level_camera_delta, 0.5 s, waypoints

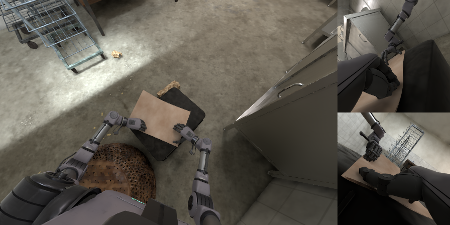R 69 852 182, -48 77 42, -58 -64 50, 33, tips 99 38 83, 24 85 125, 5 85 126, -14 80 121, -32 64 110. L -188 826 186, 42 91 -6, -90 42 13, 0, tips 13 -49 121, 21 -53 125, 5 -54 127, -11 -45 121, -28 -48 109. Base. Head 20 69. Camera 1118, 0 93 36, 100 0 0

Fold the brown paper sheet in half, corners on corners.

R500513495498498498502t499492503i500495500m500496500r500497500l501498500 L422499531500500501500t505478487i499518491m500513493r500503499l500500500 B500500500 E500500
